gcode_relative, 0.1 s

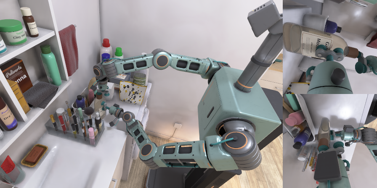R 699 -74 1054, -2 -1 -100, -99 -12 2, 0. L 698 -61 971, 98 -21 -2, 2 1 100, 0. Camera 386 598 1736, 9 -75 -66, -97 -23 13

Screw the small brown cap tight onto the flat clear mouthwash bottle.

T1 G91 G1 X-1.1 Y1.1 Z-0.5 A-0.1 B0.0 C-3.5 S0.0
